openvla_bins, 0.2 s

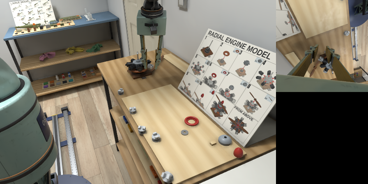R 62 -138 1015, 2 75 66, -100 -4 9, 36. Camera 1353, -9 -84 -53

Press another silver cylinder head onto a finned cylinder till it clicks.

124 139 112 141 125 123 52
